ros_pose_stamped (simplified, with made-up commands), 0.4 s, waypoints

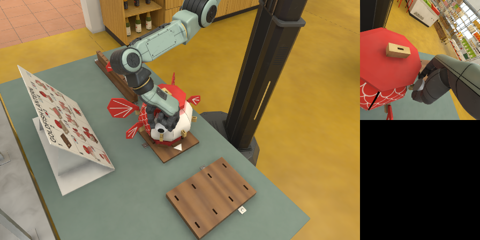R 441 475 939, 10 12 -99, -97 22 -8, 25, tips 20 25 149, 20 85 150, 8 54 75, -13 51 68. Base. Camera 488 1043 1584, -13 -67 -73, -99 12 6
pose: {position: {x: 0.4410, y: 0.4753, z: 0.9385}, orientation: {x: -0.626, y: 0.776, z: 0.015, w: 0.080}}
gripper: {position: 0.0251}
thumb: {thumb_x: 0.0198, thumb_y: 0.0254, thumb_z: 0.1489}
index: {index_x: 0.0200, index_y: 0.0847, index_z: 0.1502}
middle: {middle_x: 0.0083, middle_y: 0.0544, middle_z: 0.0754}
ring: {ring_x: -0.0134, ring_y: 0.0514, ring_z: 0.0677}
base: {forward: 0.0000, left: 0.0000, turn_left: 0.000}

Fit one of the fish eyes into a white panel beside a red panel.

pose: {position: {x: 0.4409, y: 0.4757, z: 0.9342}, orientation: {x: -0.626, y: 0.776, z: 0.016, w: 0.080}}
gripper: {position: 0.0100}
thumb: {thumb_x: 0.0205, thumb_y: 0.0382, thumb_z: 0.1469}
index: {index_x: 0.0208, index_y: 0.0734, index_z: 0.1476}
middle: {middle_x: 0.0083, middle_y: 0.0535, middle_z: 0.0759}
ring: {ring_x: -0.0133, ring_y: 0.0505, ring_z: 0.0682}
